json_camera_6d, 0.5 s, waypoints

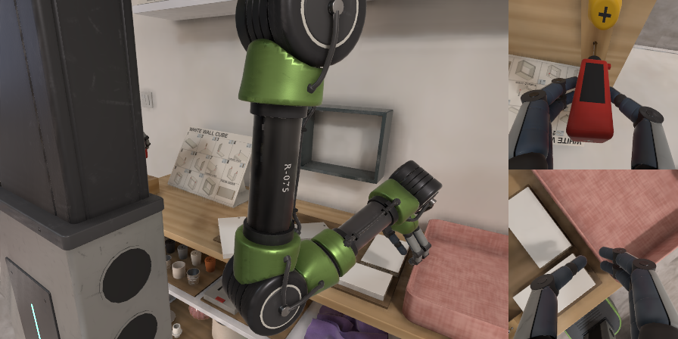R 367 198 750, 43 82 39, 40 22 -89, 18, tips 0 -18 146, 12 17 146, -12 17 147. L -480 -98 1328, 21 76 62, -85 -17 50, 35, tips 0 25 144, 12 -27 147, -12 -28 146. Base. Camera 1314, 1 -95 -30
{"right": {"position": [0.367, 0.198, 0.750], "rotation": [0.810, -0.537, 0.237, 0.404, 0.217, -0.889], "gripper": 0.018, "thumb": [0.000, -0.018, 0.146], "index": [0.012, 0.017, 0.146], "middle": [-0.012, 0.017, 0.147]}, "left": {"position": [-0.480, -0.098, 1.328], "rotation": [-0.484, 0.628, -0.609, -0.849, -0.171, 0.499], "gripper": 0.035, "thumb": [0.000, 0.025, 0.144], "index": [0.012, -0.027, 0.147], "middle": [-0.012, -0.028, 0.146]}, "base": [0.000, 0.000, 0.000]}

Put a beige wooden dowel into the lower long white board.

{"right": {"position": [0.367, 0.198, 0.750], "rotation": [0.810, -0.537, 0.237, 0.404, 0.217, -0.889], "gripper": 0.018, "thumb": [0.000, -0.018, 0.146], "index": [0.012, 0.017, 0.147], "middle": [-0.012, 0.018, 0.147]}, "left": {"position": [-0.480, -0.145, 1.313], "rotation": [-0.486, 0.627, -0.609, -0.849, -0.172, 0.500], "gripper": 0.020, "thumb": [0.000, -0.010, 0.127], "index": [0.012, 0.003, 0.135], "middle": [-0.012, 0.003, 0.134]}, "base": [0.000, 0.000, 0.000]}
